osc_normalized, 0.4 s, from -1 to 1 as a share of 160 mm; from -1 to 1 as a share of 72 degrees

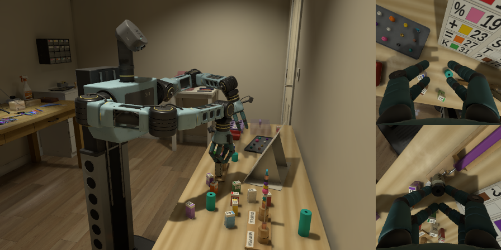R 443 108 97, 0 0 -100, 47 88 0, 21, tips 18 -19 130, 19 18 131, -19 7 127, -19 -7 127. L 442 387 171, 32 13 -94, 38 -93 0, 33, tips 19 25 131, 19 -25 131, -19 -25 131, -19 25 131. Base. Camera 826 -926 575, -45 85 -28, 89 46 -1

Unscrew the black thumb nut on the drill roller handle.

[-0.059, -0.049, 0.000, -0.001, 0.000, -0.541, 0.40, 0.000, -0.035, 0.007, 0.000, 0.029, 0.002, 0.000, 0.090, 0.023, 0.000, -0.090, 0.022, 0.000, 0.000, 0.000, 0.000, 0.000, 0.000, 0.41, 0.000, 0.000, 0.000, 0.000, 0.000, 0.000, 0.000, 0.000, 0.000, 0.000, 0.000, 0.000, 0.000, 0.000, 0.000]
